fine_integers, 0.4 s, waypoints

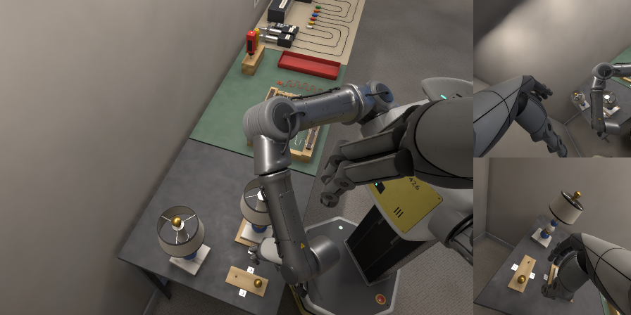R 500 42 971, -1 -1 -100, 69 -72 0, 50, tips 13 18 134, 25 83 136, 7 84 135, -10 44 72. L 485 204 1665, 0 0 -100, -70 71 0, 104, tips 9 10 133, 25 -112 135, 6 -113 135, -11 -113 131. Base. Camera 666 278 1915, -17 -55 -82, -95 32 -1
50016,4250,97142,29104,11688,-233,4970,1321,1778,13385,2544,8327,13558,671,8409,13510,-1046,4357,7159,48505,20450,166500,-11868,29071,64,10370,877,993,13309,2487,-11245,13485,646,-11259,13531,-1136,-11327,13128,0,0,0

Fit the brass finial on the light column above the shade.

52048,4700,87954,25053,18897,7,4987,1241,1839,13376,2541,8359,13559,672,8397,13510,-1047,4294,7097,48455,20547,166501,-11850,29047,106,10370,877,991,13309,2490,-11246,13485,646,-11257,13531,-1138,-11328,13127,-1,4,-4
